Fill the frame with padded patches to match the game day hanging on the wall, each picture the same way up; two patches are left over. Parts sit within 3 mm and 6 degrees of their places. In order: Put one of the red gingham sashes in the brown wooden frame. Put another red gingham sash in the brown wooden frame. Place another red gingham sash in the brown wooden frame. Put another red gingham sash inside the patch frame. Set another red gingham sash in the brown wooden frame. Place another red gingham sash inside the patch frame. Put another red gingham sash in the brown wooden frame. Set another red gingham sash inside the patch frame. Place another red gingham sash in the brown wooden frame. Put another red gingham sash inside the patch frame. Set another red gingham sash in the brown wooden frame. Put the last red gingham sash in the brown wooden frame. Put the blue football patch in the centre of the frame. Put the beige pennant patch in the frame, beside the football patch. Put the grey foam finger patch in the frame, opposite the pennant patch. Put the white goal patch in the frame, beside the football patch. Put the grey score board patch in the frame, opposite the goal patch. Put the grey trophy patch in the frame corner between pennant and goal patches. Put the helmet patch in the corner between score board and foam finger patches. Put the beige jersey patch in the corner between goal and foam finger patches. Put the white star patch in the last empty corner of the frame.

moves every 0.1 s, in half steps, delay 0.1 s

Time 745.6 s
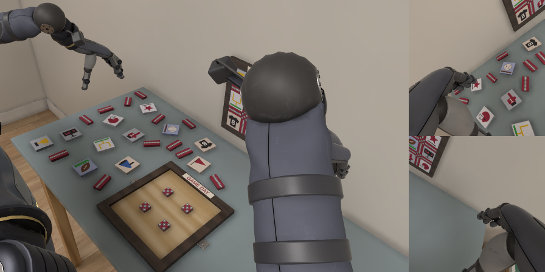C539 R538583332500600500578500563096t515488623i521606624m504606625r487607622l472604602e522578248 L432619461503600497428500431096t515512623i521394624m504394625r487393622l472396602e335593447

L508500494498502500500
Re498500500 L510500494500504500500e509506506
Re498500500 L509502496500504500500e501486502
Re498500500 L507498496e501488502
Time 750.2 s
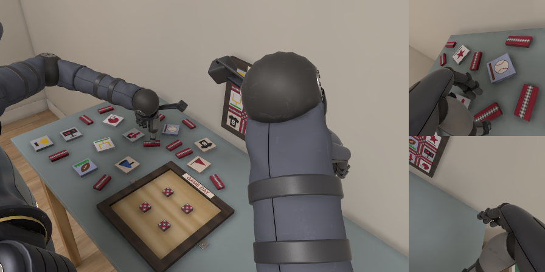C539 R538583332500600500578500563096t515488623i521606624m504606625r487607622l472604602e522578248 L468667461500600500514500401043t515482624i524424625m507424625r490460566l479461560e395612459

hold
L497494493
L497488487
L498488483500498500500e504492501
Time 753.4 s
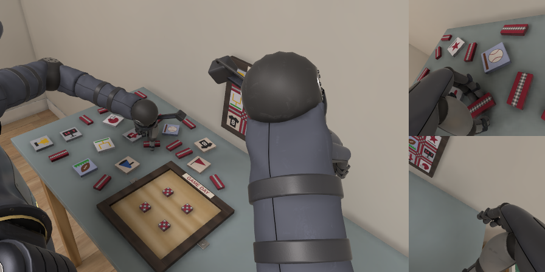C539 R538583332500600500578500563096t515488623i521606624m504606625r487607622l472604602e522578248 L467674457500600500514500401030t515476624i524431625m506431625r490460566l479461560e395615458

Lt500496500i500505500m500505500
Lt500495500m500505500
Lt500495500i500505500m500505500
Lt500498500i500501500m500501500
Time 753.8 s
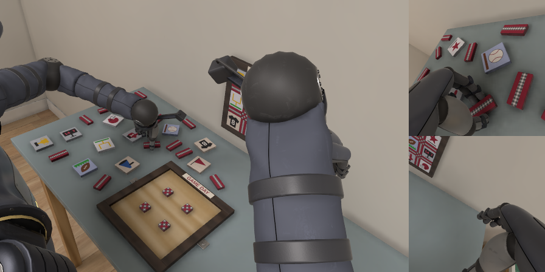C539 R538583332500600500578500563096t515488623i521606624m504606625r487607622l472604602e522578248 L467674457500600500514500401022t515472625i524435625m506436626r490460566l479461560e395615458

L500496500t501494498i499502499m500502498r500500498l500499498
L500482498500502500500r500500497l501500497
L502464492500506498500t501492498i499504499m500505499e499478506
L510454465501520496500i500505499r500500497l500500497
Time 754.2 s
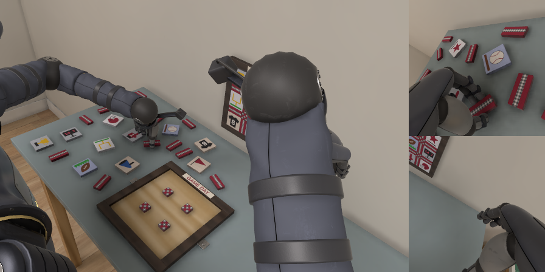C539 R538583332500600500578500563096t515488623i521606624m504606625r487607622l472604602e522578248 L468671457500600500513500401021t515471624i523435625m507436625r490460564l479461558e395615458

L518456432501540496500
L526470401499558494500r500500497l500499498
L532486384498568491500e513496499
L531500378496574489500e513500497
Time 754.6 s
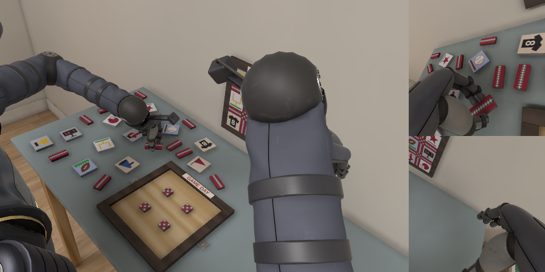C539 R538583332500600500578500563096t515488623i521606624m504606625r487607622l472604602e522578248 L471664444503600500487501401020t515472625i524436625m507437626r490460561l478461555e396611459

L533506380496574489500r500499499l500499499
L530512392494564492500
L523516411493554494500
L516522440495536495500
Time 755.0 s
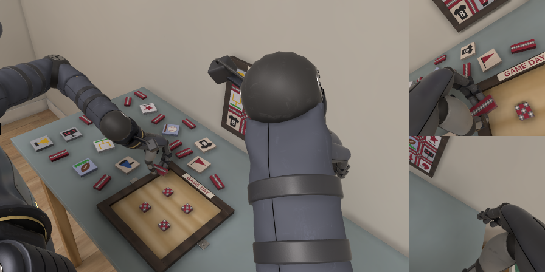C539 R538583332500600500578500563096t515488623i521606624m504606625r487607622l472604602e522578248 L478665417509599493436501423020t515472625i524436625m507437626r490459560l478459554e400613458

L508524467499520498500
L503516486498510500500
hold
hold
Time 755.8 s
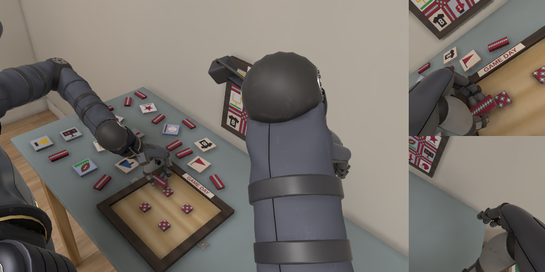C539 R538583332500600500578500563096t515488623i521606624m504606625r487607622l472604602e522578248 L478669412509599494427502432020t515472625i524436625m507437626r490459560l478459554e401615457

L497508503
L497506503
L498506501505500505500
L500508498511500513500
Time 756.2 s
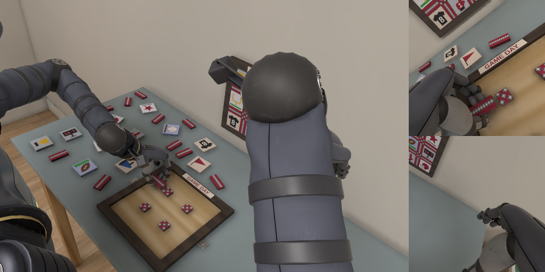C539 R538583332500600500578500563096t515488623i521606624m504606625r487607622l472604602e522578248 L477671412508600495427503432020t515472625i524436625m507437626r490459560l478459554e400615457

L505508495513500513500
L505506495510500511500
L502504499507500506500
L500504500i500502500m499504498r500499499
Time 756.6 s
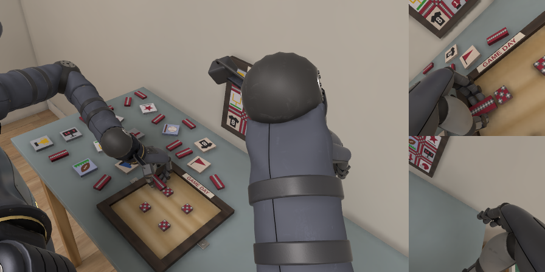C539 R538583332500600500578500563096t515488623i521606624m504606625r487607622l472604602e522578248 L478671412500600504427502432020t515472625i524437625m507438626r490459560l478459554e407615455

hold
hold
L503500495496500499500
L507498489493500494500
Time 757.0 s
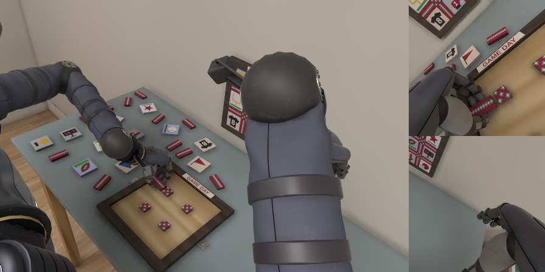C539 R538583332500600500578500563096t515488623i521606624m504606625r487607622l472604602e522578248 L478671412499600504427503432020t515472625i524436626m506437625r490458559l478459554e408615455

L506502493488500489500
L500506500487500487500
L498506501487500487500
L496504501490500489500e470502507
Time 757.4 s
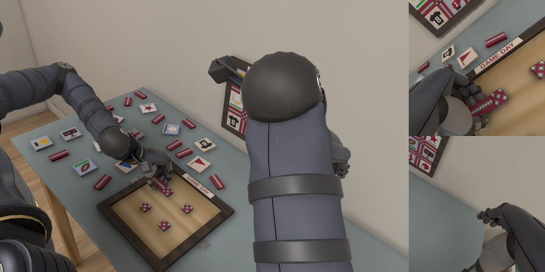C539 R538583332500600500578500563096t515488623i521606624m504606625r487607622l472604602e522578248 L479672411507600496427502432020t514472625i524436626m506437625r490458559l478459554e404617456

L498502500494500492500
hold
hold
Lt501494499m500503499
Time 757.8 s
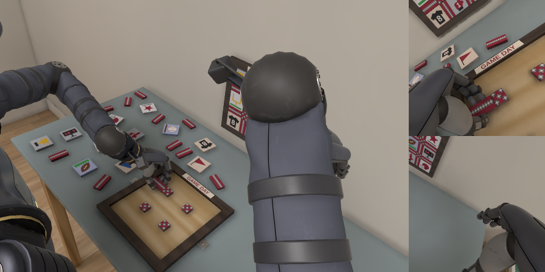C539 R538583332500600500578500563096t515488623i521606624m504606625r487607622l472604602e522578248 L479672411511599492427503431020t515472625i524436626m506437625r490458559l478459554e400617457

L500504500501500502500t500498500i500501500m500501500
Lt500501500i500499500m500499500
L500502500500500500500t500502500i500498500m500498500
L500498500t500504500i500496500m500496500
L500490500t500505500i500495500m500495500
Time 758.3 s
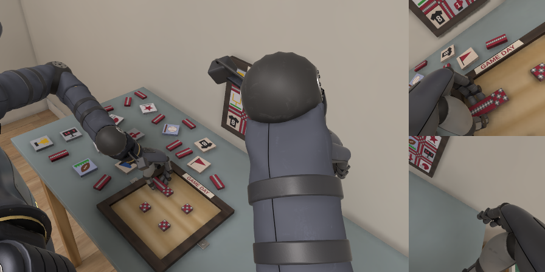C539 R538583332500600500578500563096t515488623i521606624m504606625r487607622l472604602e522578248 L479672411511599493427503432022t514473625i524435626m506436625r490458559l478459554e400617457

L502476500t501510500i500490500m500489500r500501503l500501502
L510466500500502500500t501507500r500502503l500501504
L538464505501508502500r500502504e529470501
L568470508503512505500t500501500r500501503l501501503
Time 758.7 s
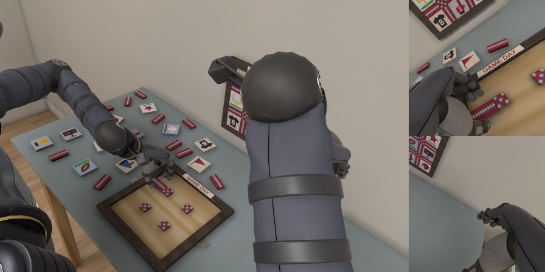C539 R538583332500600500578500563096t515488623i521606624m504606625r487607622l472604602e522578248 L479668411511599492427503432040t515481625i524426626m506426625r490459561l478460556e401615457

L594482510504516507500l501501502
L606492511506520508500i499500500r500500502l501500501
L610498514509522506500l500500501
L608502513507520506500r500500502e573486468
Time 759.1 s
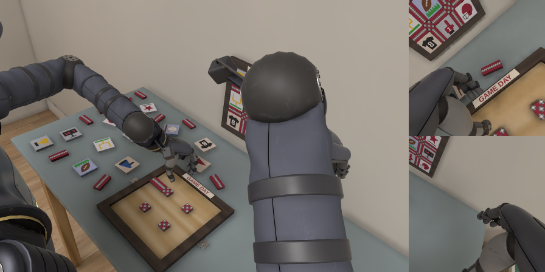C539 R538583332500600500578500563096t515488623i521606624m504606625r487607622l472604602e522578248 L497664413505600495419501441043t515483625i524424626m506424625r490460564l479461559e413611454

L598504511505518505500r500499501e565488468
L582508509505514503500e554492470
L556512507506510501500
L534514504504506501500
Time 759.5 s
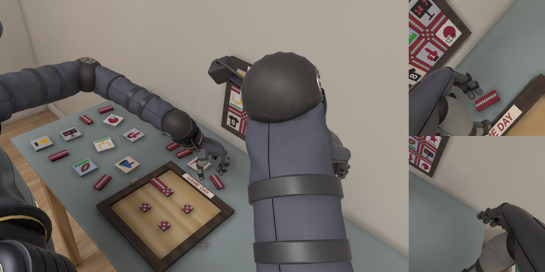C539 R538583332500600500578500563096t515488623i521606624m504606625r487607622l472604602e522578248 L518664415500600499412500452043t515482625i523424626m506424625r490460566l478461559e427608448

L514510503
hold
hold
L500500500
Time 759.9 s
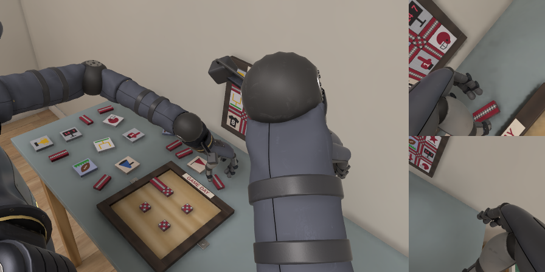C539 R538583332500600500578500563096t515488623i521606624m504606625r487607622l472604602e522578248 L522666416500600500411500454043t515482625i523424626m506424625r490460566l478461559e430609445

Lt500495500i500506500m500504500
L499504504t500494500m500505500
L496508507i500507500m500505500
L494518507t500495500i500507500m500505500
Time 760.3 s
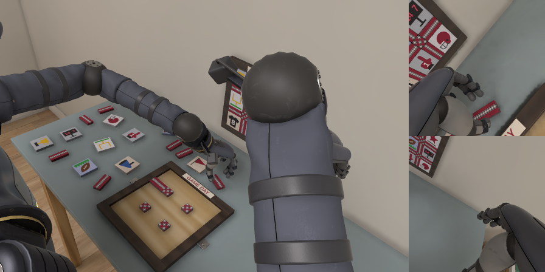C539 R538583332500600500578500563096t515488623i521606624m504606625r487607622l472604602e522578248 L522667416500600500411500454035t515478625i523429626m506428625r490460566l478461559e430609445

L497526505t500495500i500507500m500505500
L499528506t500495500i500507500m500505500
L499524504t500495500i500507500m500505500
L498516500t500495500i500507500m500505500
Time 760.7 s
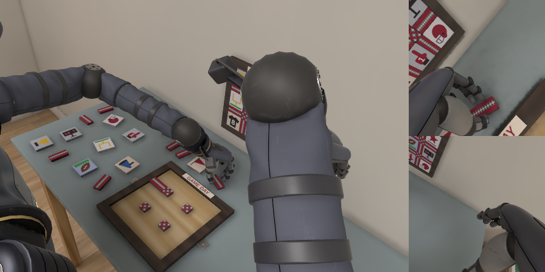C539 R538583332500600500578500563096t515488623i521606624m504606625r487607622l472604602e522578248 L522672418500600500411500454022t515473625i523437626m506434625r490460566l478461559e429612445

L498508500t500499500i500502499m500505500
Lm500505500
L498508500500500500500t500495498i499507498m500501499
Lt501490498i499509499m500502499r500500498l501500498
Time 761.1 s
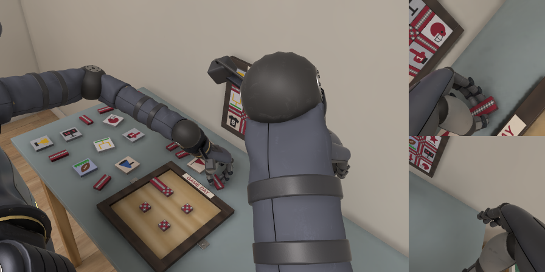C539 R538583332500600500578500563096t515488623i521606624m504606625r487607622l472604602e522578248 L522673418500600500411500454021t515473625i524438626m506438626r490460566l478461559e429613445

Li499508499r500500497
L498504500t500493499i499505499r500500498
Lt500498500i500502499m500501500r500500501l500500501
Lt500501500i500499499m500499500r500500502
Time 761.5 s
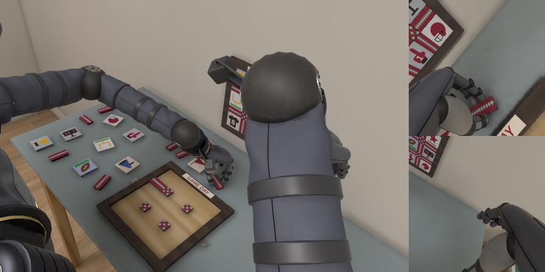C539 R538583332500600500578500563096t515488623i521606624m504606625r487607622l472604602e522578248 L522673418501600500411501454020t515473625i524438627m506437625r490460563l479461558e429613445

Lt500503500i500498499m500498500
L498502500t500504500i499497500m500496500
L500494500t500505500i499496500m500495500
L500488500t500511499i500486499m500489499
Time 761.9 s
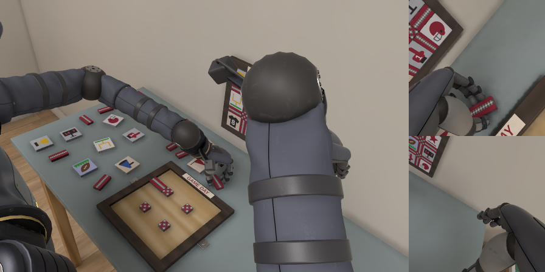C539 R538583332500600500578500563096t515488623i521606624m504606625r487607622l472604602e522578248 L522674418500600500411500454026t515476625i524436626m506434626r490460565l479461559e429613445

L498478500t500506499i500489499m500491500r500500501
L498472500500502500500
L498472500t500499500l500500501
L499476498500502500500e501480504
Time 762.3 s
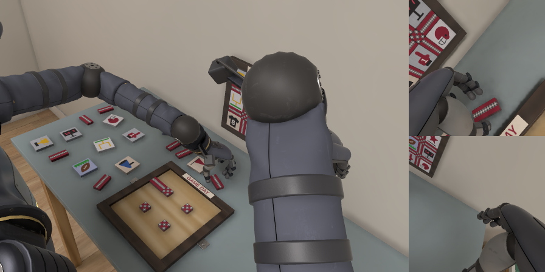C539 R538583332500600500578500563096t515488623i521606624m504606625r487607622l472604602e522578248 L521669418500600500411500455043t515483624i524424625m506425625r490460566l479461559e429611446

L499486498
hold
L500500500
hold
L500502500t500495500i500504500m500505500
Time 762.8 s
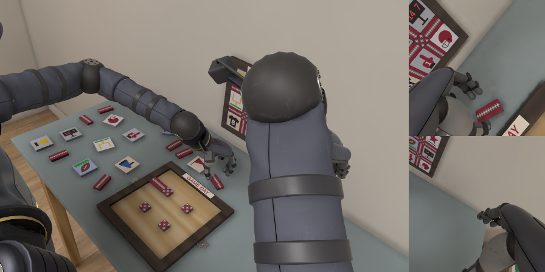C539 R538583332500600500578500563096t515488623i521606624m504606625r487607622l472604602e522578248 L521666418500600500410500455043t515482624i524424625m506425626r490460566l479461560e429608447

L500516500500502500500t500494500i500505500
L500532502500504502500i500505500m500506500
L500534502t500495500i500505500m500506500
L500526502500502500500t500496500i500505500m500506500
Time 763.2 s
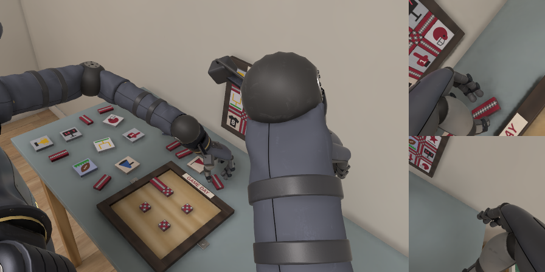C539 R538583332500600500578500563096t515488623i521606624m504606625r487607622l472604602e522578248 L521671418499600500410499457032t515477624i524429625m506430626r490460566l479461560e429610446

L500516500t500496500i500505500m500506500
Lt500496500i500505500m500506500
L500500500t500495500i500505500m500506500
Lt500500499i500505500m500501500
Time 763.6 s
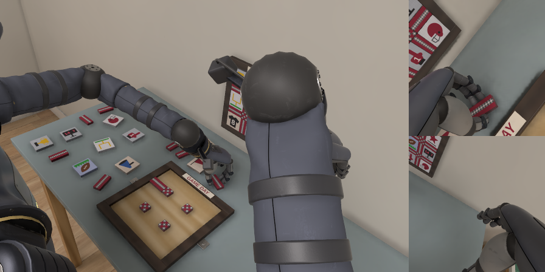C539 R538583332500600500578500563096t515488623i521606624m504606625r487607622l472604602e522578248 L521674418500600500409500458023t515473625i524435625m506436626r490460566l479461560e428612446

Lt500498500i500501500m500502499
Lt500493498i500502499m500504498r500500498l500500499
L500498500t501491498r500500497l501500497
L499480498i499502499
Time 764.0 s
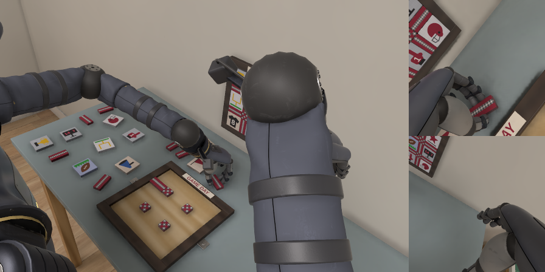C539 R538583332500600500578500563096t515488623i521606624m504606625r487607622l472604602e522578248 L521674418500600500409500458021t515473625i524437625m506438626r490460565l478461559e428612446

L496462491500498500500i499503499m500505498r500500497
L486456462504490501500r500500497l500500498
L472460428507480504500l500500498e533478481
L463474397509474506500e554484462
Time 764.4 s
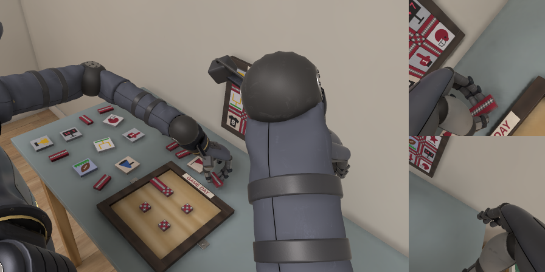C539 R538583332500600500578500563096t515488623i521606624m504606625r487607622l472604602e522578248 L519666412499600502412500453020t515472624i524436625m507438626r490460562l479461556e429610446

L458492383510470509500t500493499r500499498l500499498
L459506387510472509500
L465514405508476508500
L476520437505482505500
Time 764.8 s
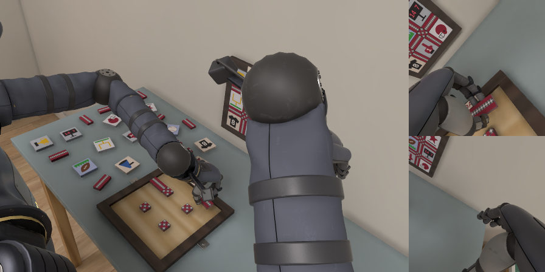C539 R538583332500600500578500563096t515488623i521606624m504606625r487607622l472604602e522578248 L511664392494600507422500438020t515473625i523437625m507438626r491459560l479460554e442609435

L486520464503490503500
L494514484501496502500
hold
hold
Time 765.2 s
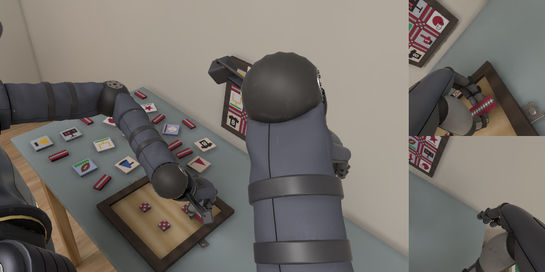C539 R538583332500600500578500563096t515488623i521606624m504606625r487607622l472604602e522578248 L508668383491599510427500431020t515473625i523437625m507438626r491459560l479460554e447613427

hold
L500506500498502501500
L500512498
L502510499498502501500
L503504497
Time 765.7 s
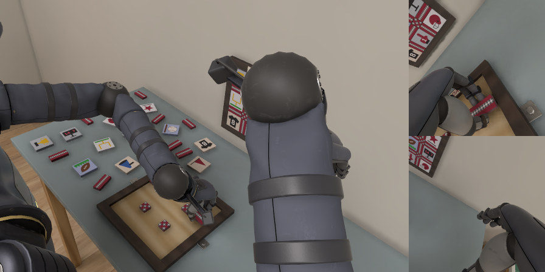C539 R538583332500600500578500563096t515488623i521606624m504606625r487607622l472604602e522578248 L508670383490599509427498432020t515473625i523437625m507438626r491459560l479460554e447614427

L500504498493500494500e494498509
L498508501489500487500
L495508503487500487500
L496506501490500489500
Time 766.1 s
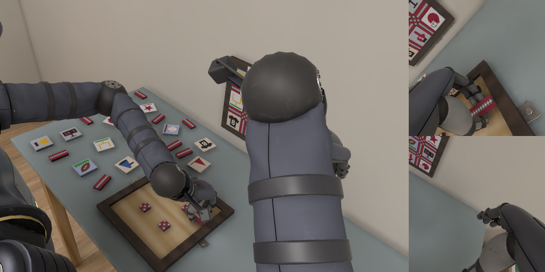C539 R538583332500600500578500563096t515488623i521606624m504606625r487607622l472604602e522578248 L508671383495600503426498432020t515473625i523437625m507438626r491459560l479460554e445614429

L498502501493500494500
L500500500
hold
hold
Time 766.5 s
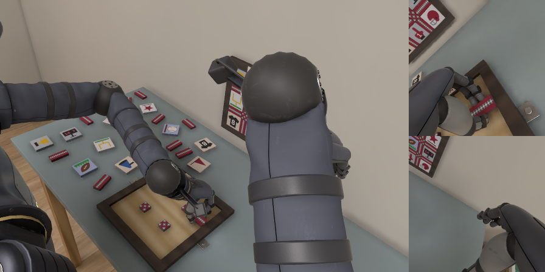C539 R538583332500600500578500563096t515488623i521606624m504606625r487607622l472604602e522578248 L508672383499600499426498432020t515473625i523437625m507438626r491459560l479460554e442616432

L502500500
L501500502
L501500502500500498500
hold
L500502500
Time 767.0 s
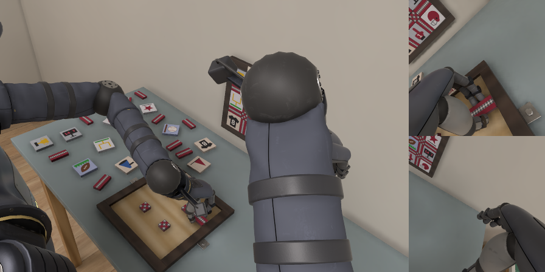C539 R538583332500600500578500563096t515488623i521606624m504606625r487607622l472604602e522578248 L508672383499600499426499432020t515473625i523437625m507438626r491459560l479460554e442616432

hold
hold
hold
Lt501496499i500501500m500502500
L500500498501500502500t500501500i500501500m500501500
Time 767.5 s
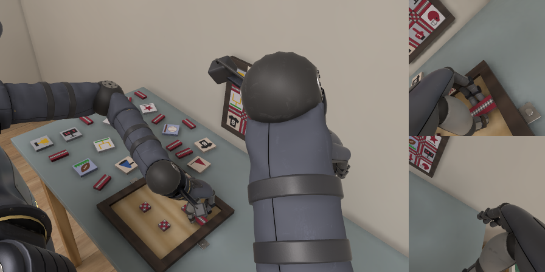C539 R538583332500600500578500563096t515488623i521606624m504606625r487607622l472604602e522578248 L508672383499600499426499432020t515473625i523437625m507438626r491459560l479460554e442616432

Lt500502500i500498500m500499500
L500498500500500500500t500503500i500497500m500497500
L500494500t500503500i500495500m500495500
L500486502t500504500i500495500m500492500r500500502l500500501
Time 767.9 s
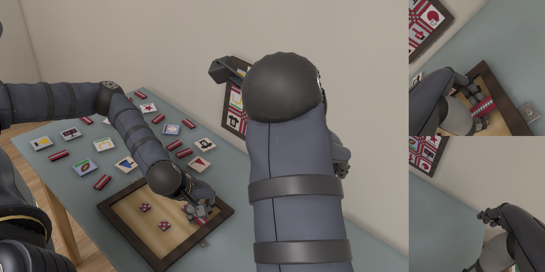C539 R538583332500600500578500563096t515488623i521606624m504606625r487607622l472604602e522578248 L508672383498600500426498432024t515475625i523435625m507437626r491459560l479460554e443616432

L499474504500502500500t500502500i500496500m500494499r500500503l500500503
L497464512500508500500r499500503
L493464539500528500500r499500503l500500503
L486470569500550500500t501499500
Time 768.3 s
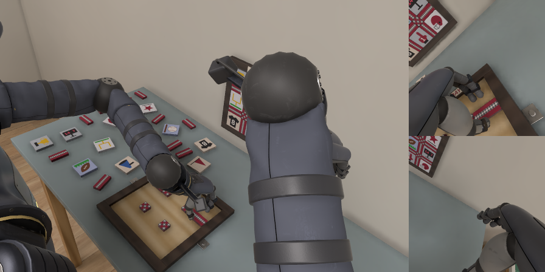C539 R538583332500600500578500563096t515488623i521606624m504606625r487607622l472604602e522578248 L508667384499600499425499434033t514478625i524430625m507429625r490459562l478460556e442614434

L482480594498566500500r500500502e396460590
L481492605498574500500r500500502l500500501e381460587
L481498606500576500500
L480500602500574500500r500501501e398466550
